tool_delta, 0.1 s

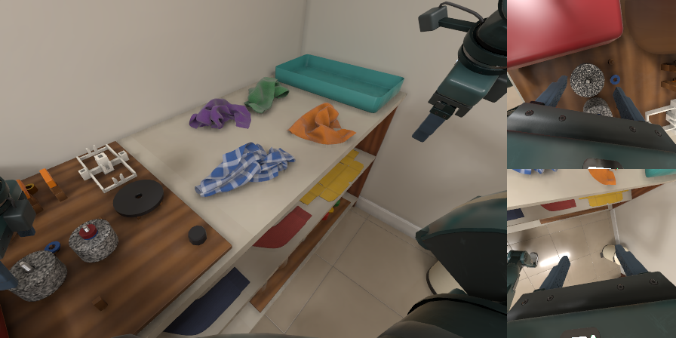R 312 204 372, 15 90 41, 65 -40 65, 84. L -394 372 207, -21 98 -3, -33 -4 94, 86. Base. Camera 1329, 0 66 75, 100 0 0

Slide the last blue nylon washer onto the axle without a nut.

R500500500 L498513498503492460460
